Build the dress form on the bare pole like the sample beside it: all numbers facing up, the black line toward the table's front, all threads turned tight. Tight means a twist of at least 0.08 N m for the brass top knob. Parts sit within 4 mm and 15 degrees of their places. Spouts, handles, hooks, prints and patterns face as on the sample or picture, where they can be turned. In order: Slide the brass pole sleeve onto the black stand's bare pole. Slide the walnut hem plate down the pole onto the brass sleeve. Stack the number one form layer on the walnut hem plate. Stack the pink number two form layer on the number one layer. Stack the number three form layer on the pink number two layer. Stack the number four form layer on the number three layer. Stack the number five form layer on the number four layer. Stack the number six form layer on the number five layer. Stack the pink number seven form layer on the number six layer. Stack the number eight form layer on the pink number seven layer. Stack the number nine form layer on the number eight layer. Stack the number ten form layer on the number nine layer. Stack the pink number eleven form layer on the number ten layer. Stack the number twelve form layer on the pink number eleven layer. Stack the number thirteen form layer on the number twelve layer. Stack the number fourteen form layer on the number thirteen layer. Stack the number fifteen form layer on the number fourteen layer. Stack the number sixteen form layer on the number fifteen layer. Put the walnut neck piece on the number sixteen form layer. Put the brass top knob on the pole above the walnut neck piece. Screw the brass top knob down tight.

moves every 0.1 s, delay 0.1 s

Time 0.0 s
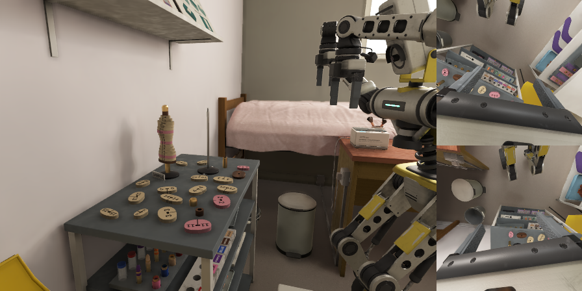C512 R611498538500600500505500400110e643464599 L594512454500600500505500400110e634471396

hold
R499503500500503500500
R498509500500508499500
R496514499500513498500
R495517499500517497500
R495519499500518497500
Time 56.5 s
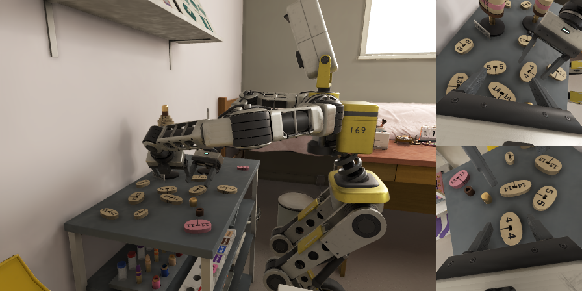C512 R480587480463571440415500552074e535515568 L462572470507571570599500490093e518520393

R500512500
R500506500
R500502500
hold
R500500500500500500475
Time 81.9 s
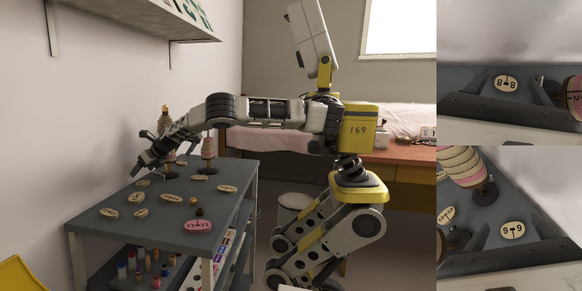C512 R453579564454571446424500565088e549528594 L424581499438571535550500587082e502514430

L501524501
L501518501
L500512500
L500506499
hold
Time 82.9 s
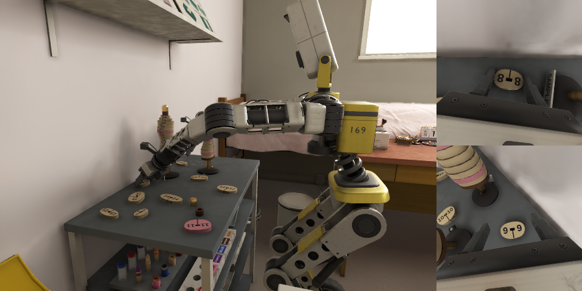C512 R453579564454571446424500565088e549528594 L424591499438571535550500587060e502520432

L500498500
L503488501500502500500
L507477501500503500500
L516473501500508500500e503478484
L526477503500514499500
L532484504500517499500
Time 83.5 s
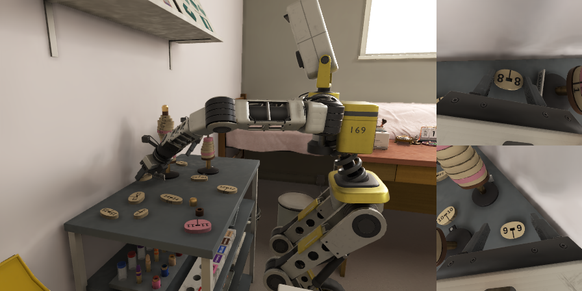C512 R453579564454571446424500565088e549529594 L428584499441571539555500584060e502515427

L535491505500518500500
L537495505500518500500
L538497505500518500500e506495482
L538498507500519500500e505496486
L538499508500519500500
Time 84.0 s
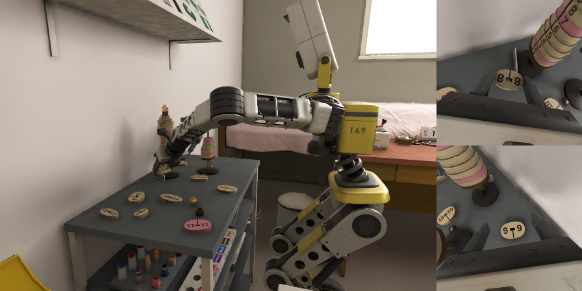C512 R453579564454571446424500565088e549528594 L449578502458571557581500559060e507509414

L538499508500519500500
L538500509500519499500
L538500510500519499500
L538501511500518500500
L538502511500518500500
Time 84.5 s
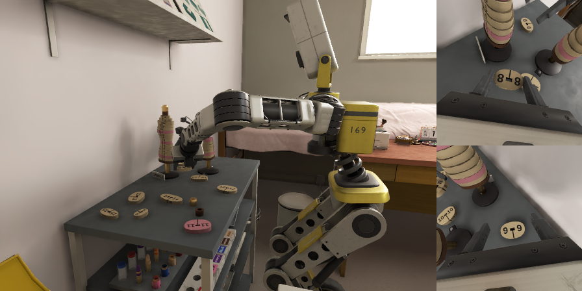C512 R453579564454571446424500565088e549529594 L467578506478571567595500531060e508512409

L537502510500519500500
L537503510500519500500
L538503510500519500500
L539503509500519500500
L538504508500518500500
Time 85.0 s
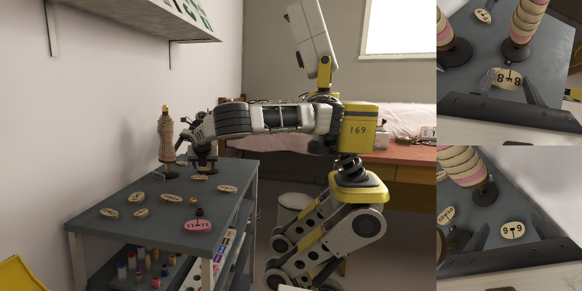C512 R453579564454571446424500565088e549529594 L489579513505571570600500493060e508519409

L538505508500518499500
L538505507500518499500e496506510
L538507507500517500500
L537508507500515500500
L531509506500509500500
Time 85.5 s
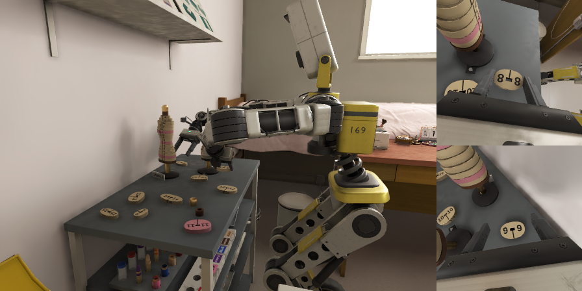C512 R453579564454571446424500565088e549529594 L508582516525571566593500464060e507522412

L523509504500504500500
L512506502
hold
L500500500
hold
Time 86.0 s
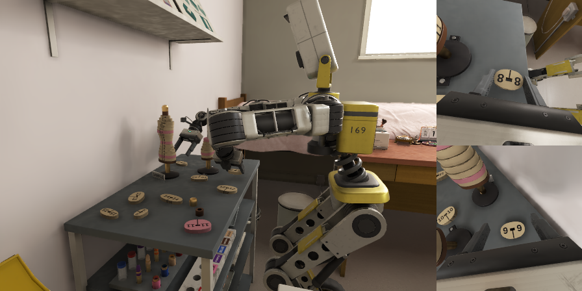C512 R453579564454571446424500565088e549529594 L518585518531571563590500456060e506524415

L500501500
L499508500
L499515500
L499515500
L500511500
L500506500
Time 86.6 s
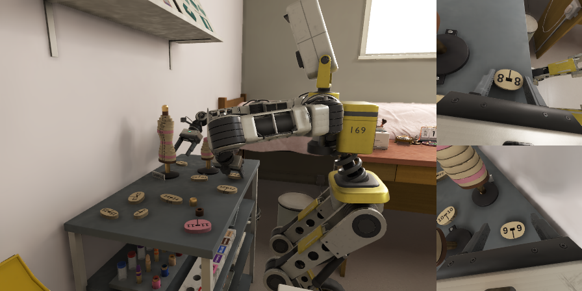C512 R453579564454571446424500565088e549529594 L518590519531571563590500456060e506526416

hold
hold
hold
L500500500500499500523
hold
L500500500500500500500
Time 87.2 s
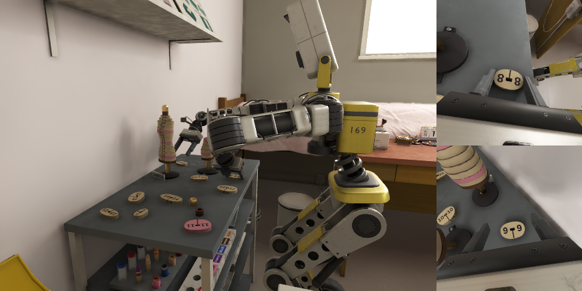C512 R453579564454571446424500565088e549529594 L518591519531571563590500456075e506527416

hold
L500496500500499500500
L500488500500497500500
L499486500500493500500
L499491500500487500500e499476499
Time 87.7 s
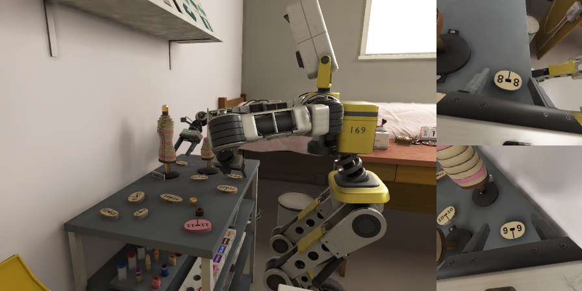C512 R453579564454571446424500565088e549529594 L518588519529571564591500459083e506525416

L499496500500483500500e499473502
L500496500500483500500e500482500
Re501500500 L500497500500483499496e502501495
L499496500500481499500
L499497500500480500496
